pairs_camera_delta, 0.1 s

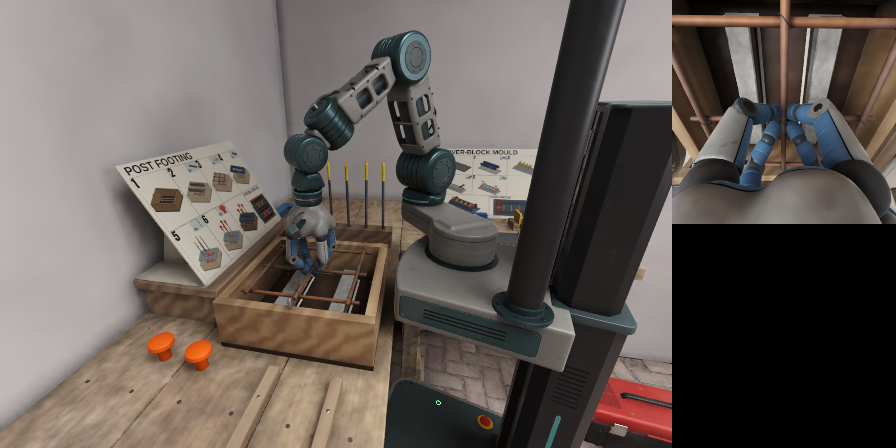R -54 99 699, 2 91 40, -54 -33 78, 10, tips 0 -14 157, 13 0 157, 0 15 156, -15 0 157. Base. Camera 470, -3 -93 -37

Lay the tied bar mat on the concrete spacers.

position x=+1 y=+29 z=+12 rotation rx=+0.0 ry=-0.1 rz=+0.1 grip=-10 thumb thumb_x=+0 thumb_y=+19 thumb_z=-11 index index_x=-30 index_y=-2 index_z=-20 middle middle_x=+0 middle_y=-24 middle_z=-15 ring ring_x=+28 ring_y=-2 ring_z=-18 | base forward=+0 left=+0 turn_left=+0.0
